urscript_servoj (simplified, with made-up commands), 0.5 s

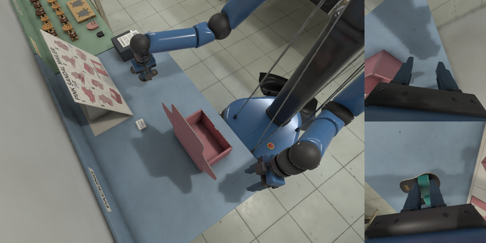R joints 14 41 59 -12 -97 78, 646 -401 876, -1 -21 -98, 100 -6 1, 23. L joints 8 10 110 10 -95 -42, 564 239 902, 43 -12 -90, 57 80 16, 53. Torso joints 667. Base. Camera 821 230 1657, -21 -38 -90, -84 54 -3
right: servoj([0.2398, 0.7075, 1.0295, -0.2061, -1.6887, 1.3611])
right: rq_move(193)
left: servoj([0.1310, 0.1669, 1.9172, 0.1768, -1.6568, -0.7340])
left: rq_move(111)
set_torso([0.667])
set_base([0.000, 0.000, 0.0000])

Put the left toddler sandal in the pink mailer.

right: servoj([0.0179, 0.4644, 1.5724, -0.1945, -1.8578, 0.8187])
right: rq_move(254)
left: servoj([0.1307, 0.1667, 1.9180, 0.1758, -1.6574, -0.7340])
